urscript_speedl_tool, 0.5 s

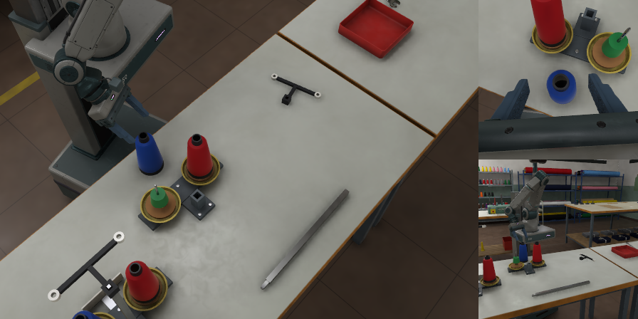R -255 1079 744, 57 80 -18, -30 0 -95, 76. Base. Camera 1264, 0 86 51, 100 0 0

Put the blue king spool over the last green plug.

speedl(in_tool([-0.044, 0.008, 0.000, 0.08, -0.02, -0.10]), a=5)
rq_move(72)
set_base([0.000, 0.000, 0.000])
